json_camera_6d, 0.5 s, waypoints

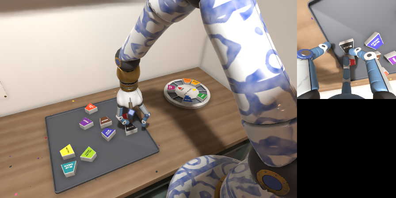R -67 77 735, -2 78 62, -93 -25 28, 40, tips 0 -53 147, 14 8 147, -13 8 146. Base. Camera 1385, 3 -78 -63
{"arm": {"position": [-0.067, 0.077, 0.735], "rotation": [-0.377, 0.571, -0.729, -0.926, -0.251, 0.282], "gripper": 0.040, "thumb": [0.000, -0.053, 0.147], "index": [0.014, 0.008, 0.147], "middle": [-0.013, 0.008, 0.146]}, "base": [0.000, 0.000, 0.000]}

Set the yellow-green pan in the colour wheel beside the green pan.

{"arm": {"position": [-0.213, 0.149, 0.646], "rotation": [-0.407, 0.574, -0.710, -0.913, -0.272, 0.304], "gripper": 0.040, "thumb": [0.000, -0.053, 0.147], "index": [0.014, 0.008, 0.147], "middle": [-0.014, 0.008, 0.146]}, "base": [0.000, 0.000, 0.000]}
